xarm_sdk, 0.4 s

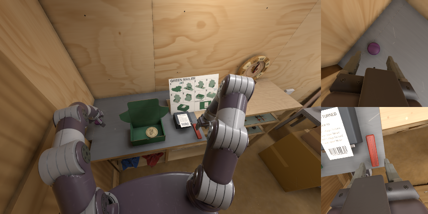R 419 -384 996, 13 0 -99, -2 -100 0, 56. L 638 350 996, 46 26 -85, 49 -87 0, 77. Base. Camera 21 -16 1726, 65 -13 -75, -19 -98 0
right.set_servo_cartesian([418.9, -384.3, 996.4, -180.0, -7.8, -1.1])
right.set_gripper_position(507)
left.set_servo_cartesian([637.5, 349.7, 995.7, -179.7, -31.6, 29.0])
left.set_gripper_position(697)
base.move(0.0, 0.0, 0.0)

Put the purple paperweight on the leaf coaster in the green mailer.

right.set_servo_cartesian([419.2, -383.6, 996.4, -180.0, -7.8, -1.1])
left.set_servo_cartesian([643.0, 351.7, 987.1, -179.7, -31.6, 29.1])
base.move(0.1, -0.1, 0.0)
